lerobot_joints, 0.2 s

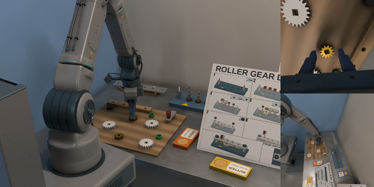R joints -18 37 -3 119 3 24 70, 480 118 41, 0 -1 -100, 84 55 0, 48. Torso joints 596. Base. Camera -538 -693 765, 72 54 -44, 58 -81 -5
{"j1.pos": -18.2, "j2.pos": 37.0, "j3.pos": -2.8, "j4.pos": 118.8, "j5.pos": 3.4, "j6.pos": 24.4, "j7.pos": 69.7, "grip.pos": 43, "t1.pos": 596.0, "forward.pos": 0.0, "left.pos": 0.0, "turn_left.pos": 0.0}

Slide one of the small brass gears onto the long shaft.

{"j1.pos": -18.0, "j2.pos": 38.8, "j3.pos": -2.7, "j4.pos": 118.7, "j5.pos": 3.6, "j6.pos": 22.6, "j7.pos": 69.5, "grip.pos": 43, "t1.pos": 596.1, "forward.pos": 0.0, "left.pos": 0.0, "turn_left.pos": 0.0}
